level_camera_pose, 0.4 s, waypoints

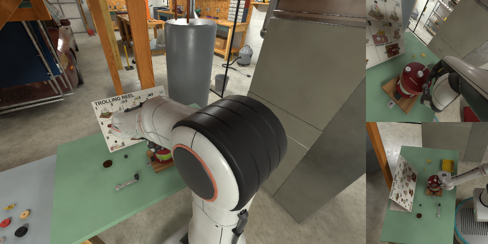R -98 583 514, 3 100 4, 73 -5 68, 1, tips 24 49 155, 27 81 157, 9 62 95, -14 58 85, -31 57 76. Base. Camera 721, 0 63 77, 100 0 0
R476646378503600504573495568001t500500500i500500500m500500500r500500500l500500500 B500500500

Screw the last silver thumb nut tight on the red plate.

R475646378505600500599495484000t502510496i501491496m500501496r499501497l500501497
